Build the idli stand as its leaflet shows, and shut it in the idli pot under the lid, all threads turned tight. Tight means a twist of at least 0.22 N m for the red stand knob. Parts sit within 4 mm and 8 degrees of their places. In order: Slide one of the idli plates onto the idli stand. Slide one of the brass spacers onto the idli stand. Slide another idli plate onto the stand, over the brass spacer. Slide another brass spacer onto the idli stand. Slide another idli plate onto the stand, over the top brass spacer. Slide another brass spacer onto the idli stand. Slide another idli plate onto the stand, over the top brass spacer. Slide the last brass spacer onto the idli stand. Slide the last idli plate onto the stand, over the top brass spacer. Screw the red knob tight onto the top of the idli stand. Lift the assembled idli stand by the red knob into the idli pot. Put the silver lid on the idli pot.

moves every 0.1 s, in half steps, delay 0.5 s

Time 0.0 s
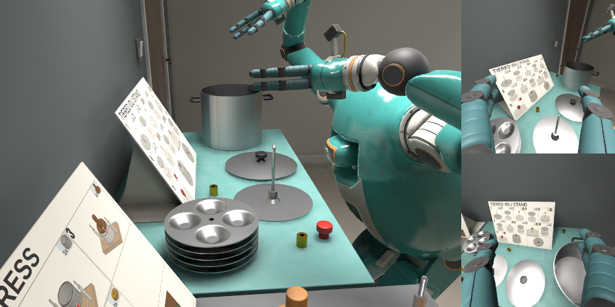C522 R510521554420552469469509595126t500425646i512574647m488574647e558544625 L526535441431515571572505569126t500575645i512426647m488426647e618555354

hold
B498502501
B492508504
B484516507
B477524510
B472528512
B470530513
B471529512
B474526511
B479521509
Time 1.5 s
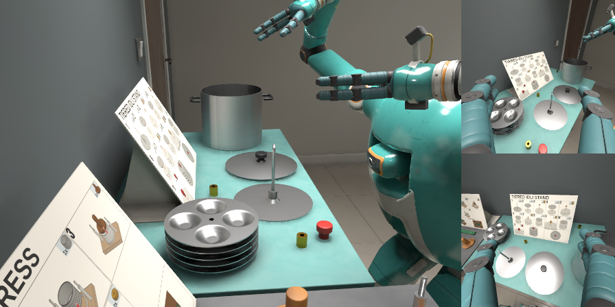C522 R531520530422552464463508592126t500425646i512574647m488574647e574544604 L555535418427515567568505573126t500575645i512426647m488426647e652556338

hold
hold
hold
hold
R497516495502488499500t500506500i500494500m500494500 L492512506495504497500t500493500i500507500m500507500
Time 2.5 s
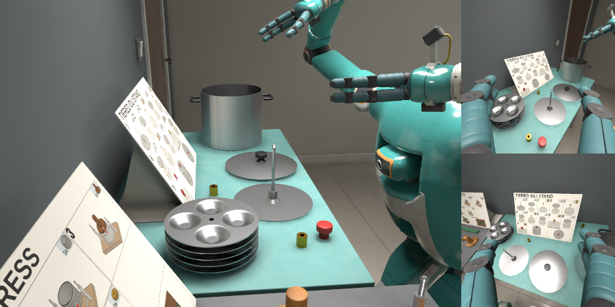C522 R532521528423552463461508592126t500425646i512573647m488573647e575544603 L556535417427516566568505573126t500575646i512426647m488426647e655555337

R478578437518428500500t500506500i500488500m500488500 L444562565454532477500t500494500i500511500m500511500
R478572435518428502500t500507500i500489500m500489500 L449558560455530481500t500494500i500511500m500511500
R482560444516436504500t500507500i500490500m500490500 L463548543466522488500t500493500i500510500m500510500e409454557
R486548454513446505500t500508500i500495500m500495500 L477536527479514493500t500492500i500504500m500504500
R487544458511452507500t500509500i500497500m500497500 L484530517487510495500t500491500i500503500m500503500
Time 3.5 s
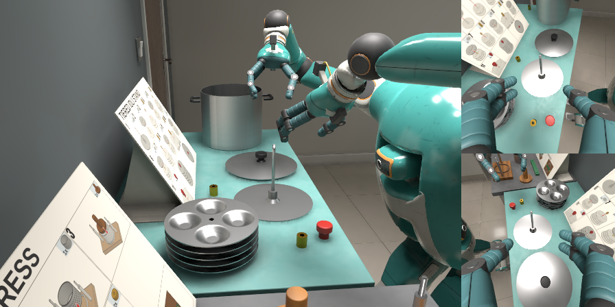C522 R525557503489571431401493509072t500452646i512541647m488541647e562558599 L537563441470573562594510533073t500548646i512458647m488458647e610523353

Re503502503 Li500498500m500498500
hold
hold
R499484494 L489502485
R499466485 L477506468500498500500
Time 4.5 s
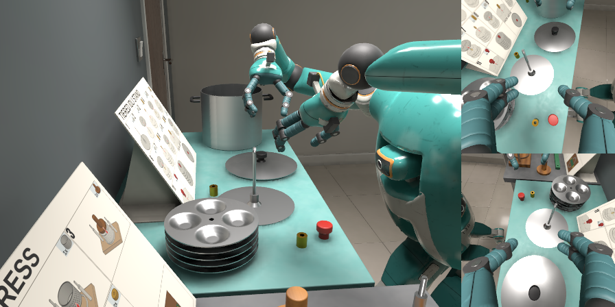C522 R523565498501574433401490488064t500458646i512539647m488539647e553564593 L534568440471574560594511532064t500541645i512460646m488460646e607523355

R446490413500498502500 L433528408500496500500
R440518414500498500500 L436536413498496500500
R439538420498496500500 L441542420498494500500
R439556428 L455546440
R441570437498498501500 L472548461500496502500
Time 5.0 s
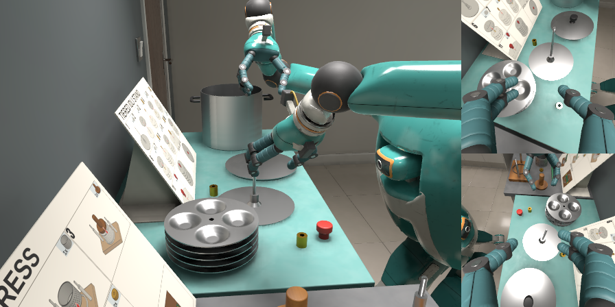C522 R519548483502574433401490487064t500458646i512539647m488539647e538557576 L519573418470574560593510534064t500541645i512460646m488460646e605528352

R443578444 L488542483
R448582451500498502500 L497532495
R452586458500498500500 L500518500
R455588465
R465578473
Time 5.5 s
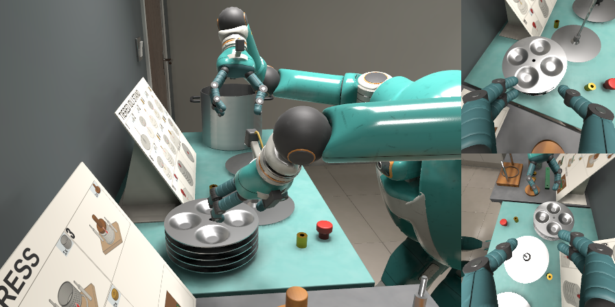C522 R500559459504574433402490483064t500458646i512539647m488539647e526561552 L503585397468574559592510538064t500541645i512460646m488460646e596536354

R477562482500500502500
R488546491
R497532497
R500516500500500500500
hold
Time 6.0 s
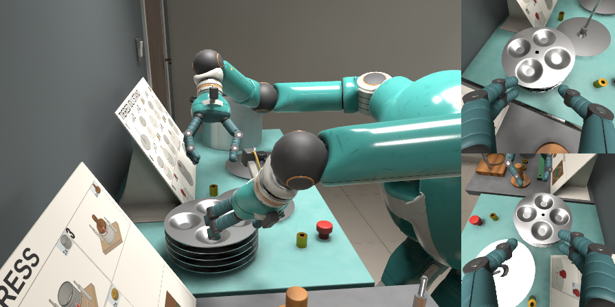C522 R488582448505575434402490482064t500458646i512539647m488539647e524572542 L503590396467574558592510539064t500541645i512460646m488460646e596537353

hold
hold
hold
Re500488508
Re499470514
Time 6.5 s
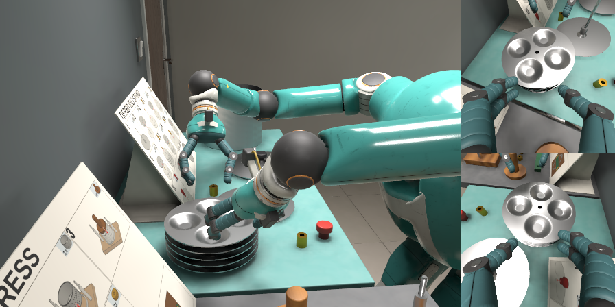C522 R486590447505575434402490481064t500458646i512539647m488539647e524576542 L503590396467574558592510539064t500541645i512460646m488460646e596537353

R502500500e500458518 L500500500
R502500499e500454516 Le499506498
R502502499e501452515
Re501452513
R500500500500498500500e503454507
Re503454503
R500500498e505454503
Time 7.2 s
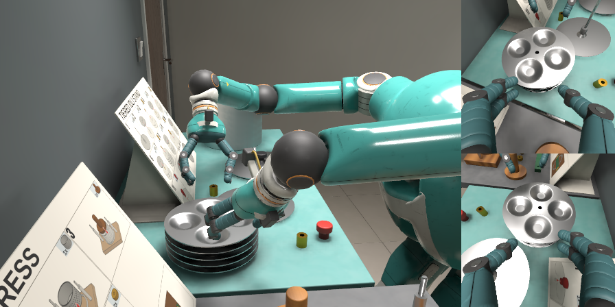C522 R486590447505575433402490481064t500458646i512539647m488539647e524570544 L503590396467574558592510539064t500541645i512460646m488460646e596537353

Re506456501
R502500500e506456499
Re506464499
hold
hold
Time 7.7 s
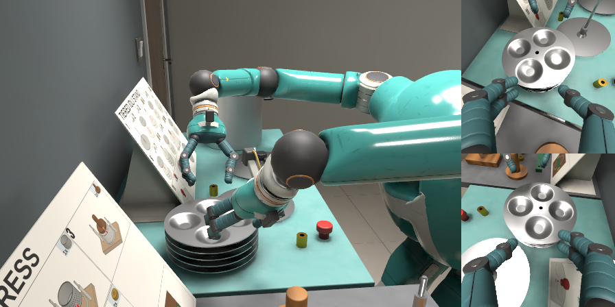C522 R486590447505574433402489481064t500458646i512539647m488539647e525555547 L503590396467574558592510539064t500541645i512460646m488460646e596538353

R497516497 L499514506
R493530494500500498500e496512491 L495530511
R494538492e496516491 L495538511
R495536495e497516495 L498536508
R499530498e499510498 L500530502
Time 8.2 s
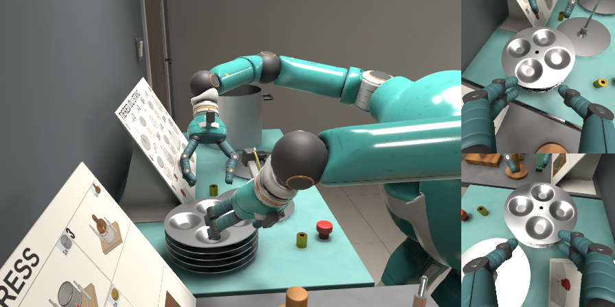C522 R486590447505574433402489481064t500458646i512539647m488539647e526548547 L503590396467574558592510539064t500541645i512460646m488460646e596538353

R500522498e499508498 L500522500
R503510495 L499510506
R505504489 L497504514
R506502485 L494500515
R504500484 L495498513
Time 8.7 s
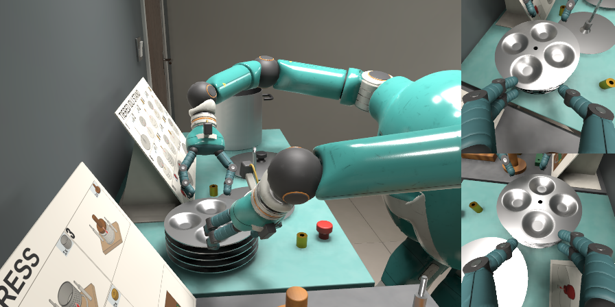C522 R485597446505574433402490481064t500458646i512539647m488539647e525551545 L502597398467574558592510539064t500541645i512460646m488460646e594540353

R503490488 L498486510
R501476494t500501500 L499474504
R498458491t500501499 L497460497
R494444488 L494448492
R493424486 L490428489
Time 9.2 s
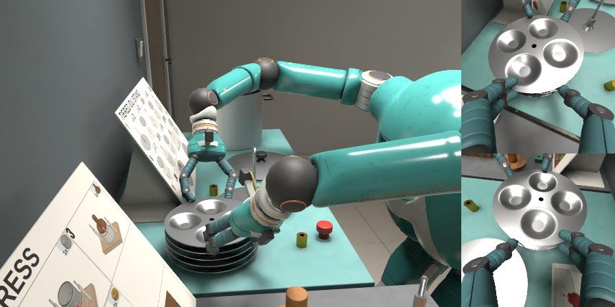C522 R485600444505574433402490481065t500458646i512541647m488539647e524552544 L501600400467574558592510539064t500541645i512460646m488460646e592541354

R494410488t500501500 L492412492
R499414496 L498414500m500501500
R503428505t500501500e509464498 L504430509m500502501
R513454524t500501500e509472523 L514456526
R526476545e514482553 L526478547e515486495
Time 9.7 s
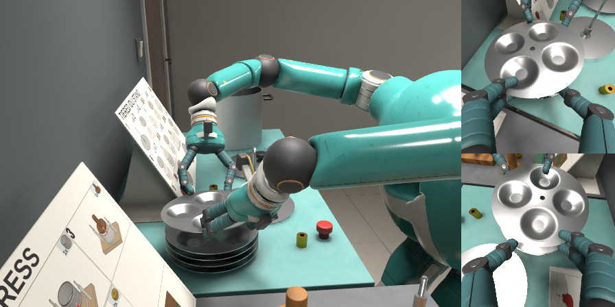C522 R485592441505575434402490481065t500458645i512540647m488540647e525549541 L500592400467574558591510539064t500541645i512460646m488459646e593538355

R538490566e521486577 L535492570
R546496583 L544498584
R551496588m500500499 L549496590
R551500588 L549500590
R549496588501498502500 L547498589m500502499
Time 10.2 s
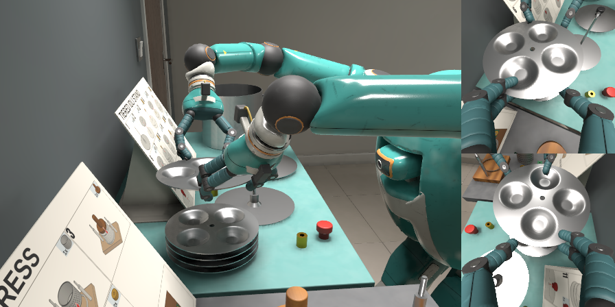C522 R486573442505574433402490481064t500459645i512540647m488540647e527540541 L501573401467574558592510539064t500541645i512460646m488459647e594531357

R549498588 L547500587502502500500
R548502585 L546504585e498484516
R545504578m500500501e558500567 L541506578
R534504557t500501501 L530506556m500501500
R520502536 L518504535i500499501
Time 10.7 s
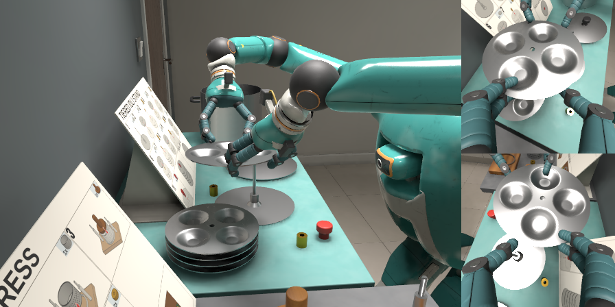C522 R498572464505574433402490482064t500459645i512540647m488540646e535538565 L512572423467575558591510539064t500541645i512460646m488460647e599526357

R510504517 L508504516
hold
Rt500499500m500498500 L500500500i500499500
R500500498t500499499
R500500498500500500500 Lm500500501
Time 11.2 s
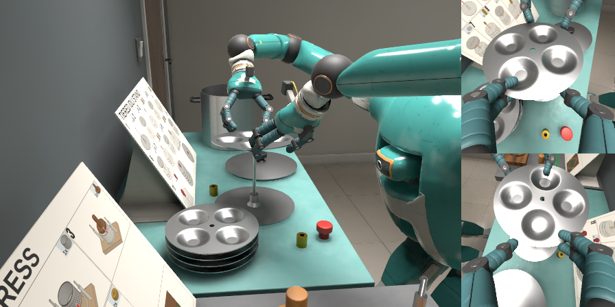C522 R510573485504574433402489481064t500459645i512540647m488541647e550538584 L524573445467574558592511539064t500541645i512460646m488461646e599520362

Rm500498500 L500502502502500500500
R500498500502500500500 L499504504504500499500
R502496500506500499500m500498500 L499506506506500499500m500501500
R500496502510500500500m500498500 L499508506508500500500
R500496502510498500500 L499510506510500500500i500499499
R500494502510498500500m500498500 L499510506510500500500m500501499
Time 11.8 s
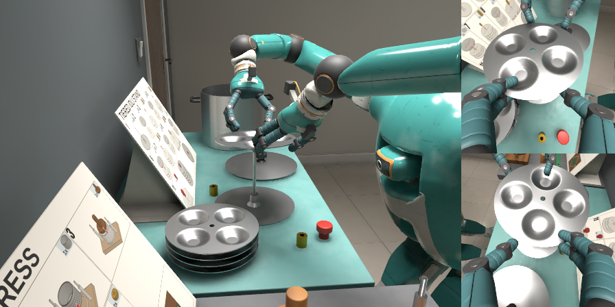C522 R511573487505574433402490481064t500459645i512540647m488541647e551538586 L525573447467574558592510539064t500541645i512460647m488460647e598520363

R500496502508500500500 L499508506508502500500
R500498502506500499500 L499506504506502499500
R500498500
hold
hold
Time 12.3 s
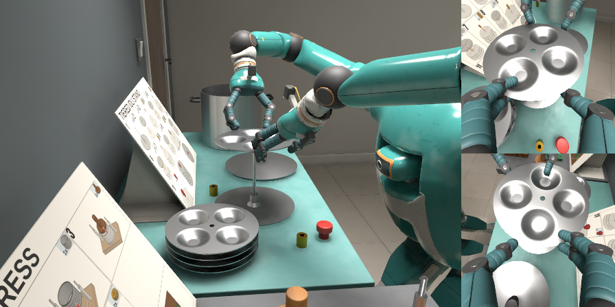C522 R511573488505579439402491481064t500459645i512540647m488540647e550537584 L524575448467570564591507540064t500541645i512460646m488460647e598522361

R502512500m500499499 L500514502t500500501i500500501
R500524500 L500526502
R498526500 L500526502m500500501
R500520500m500499500 L500518502
R502516500 L500516502
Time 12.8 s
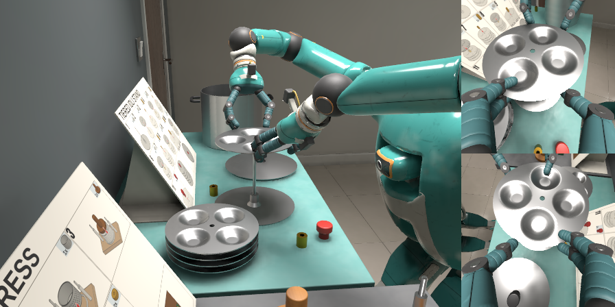C522 R511572489505581442402492481064t500459645i512540647m488540647e549536583 L524576449468567566592505539064t500541645i512460646m488460646e597524360

R502514499 L500514500t500500499m500501500
R500510498m500500501 L500510500
hold
hold
Lt500499500m500501500
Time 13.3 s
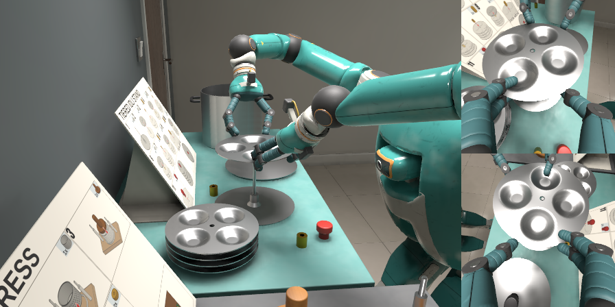C522 R511577489505581442402492480064t500459645i512540647m488539646e549538584 L524582449467567566592506539065t500541646i512460647m488459647e596526360

hold
R500508500 L500508502m500502500
R498518500 L498518501
R498532500 L498532501
R500544498 L500544500
R502556499e499510504 L502554500i500499500
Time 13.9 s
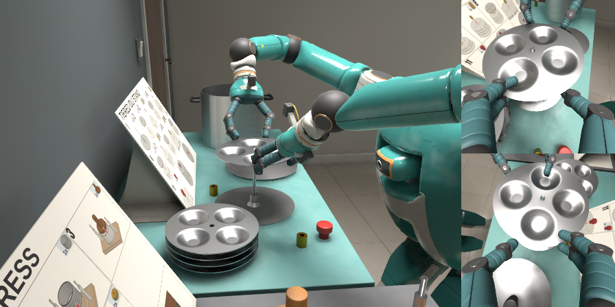C522 R511579489505581442402492481064t500459645i512540647m488540647e549538584 L524583449467567566592506540064t500541645i512460647m488460647e595526360

R502562499e498510501 L501560502i500499499e480528497
R500564500 L501564502e478548491
R502562499 L501562502502502500500e481558485
R502554499m500500499 L501554502e486564482
R502540499498500500500e496506499 L501540504m500502499e490564483
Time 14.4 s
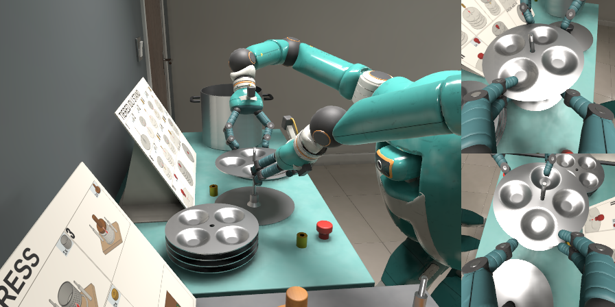C522 R510589489505582442402492480064t500459645i512540647m488540647e548541584 L524593449467568566592506539064t500541645i512460647m488460647e593529360

R500526498e496508499 L501526504e495554486
R500516498 L500516502e498538491
R500510500498498501500 L501504496496500499500i500500501m500502500e501512496
R500502502494500501500t500500501 L502494492494500501500e501488502
R499500504490500500500m500499501 L503490488491500502500
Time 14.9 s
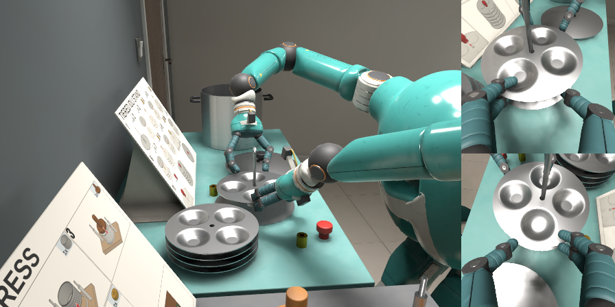C522 R510604489505582442402492481064t500459645i512540647m488540646e547545584 L524608449468567566592505539064t500541645i512460646m488460647e589541357

R499502506490500500500 L504490482488500499500m500501501
R497502505489500502500 L502488482488500499500e506472501
R495502505489500502500 L502490484490500500500e507472504
L502494492m500499500
R500502502 L500498498498500500500
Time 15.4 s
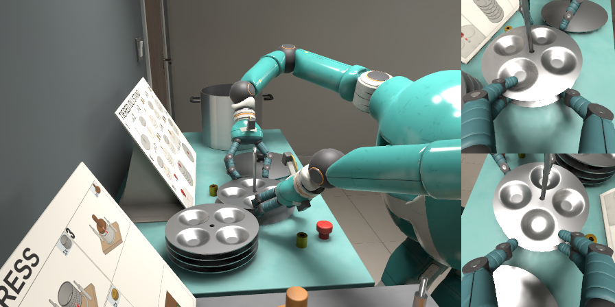C522 R510607489505579439402492481065t500459646i512540647m488540646e547546585 L524611448467569564592507539063t500541645i512460647m488461646e588548355

hold
L500500500
Rt500498500i500502500m500502500 Lt500502500i500498500m500498500
R501502496 L497504503
R504502491 L495504505t500502500m500498500
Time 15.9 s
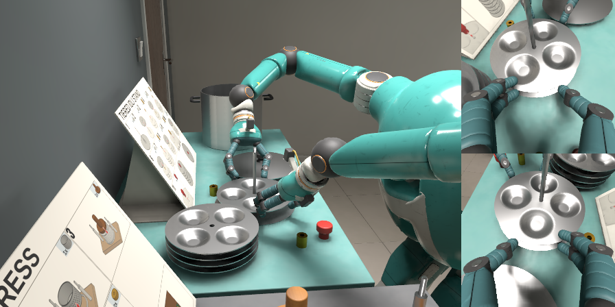C522 R509608490505574433402489481064t500459646i512540647m488540647e549548588 L525608444467574558592510539064t500541645i512460647m488461647e590542356

R505502489 L495504505
R504500493m500501500 L499502506
R515500497t500500499 L512500509e501484506
R529500501 L528498511e508478502
R542500504m500499500 L540498513e511482498
R550498506m500496500 L548498513m500504500e513482497
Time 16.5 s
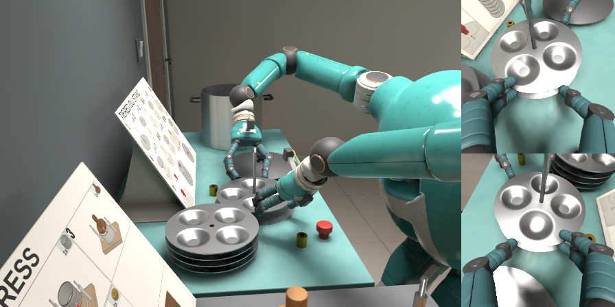C522 R510608489505575434402489481067t500457646i512541647m488541647e549548587 L524609445467574558592510539067t500542645i512458647m488459647e589542356

R554498506m500494500 L554498515m500506500
R550498508m500493500 L552498516
R542500506m500493500 L540500513m500507500
R530500503m500492500 L529500509502504499500m500507500
R515500506 L518500500m500507500
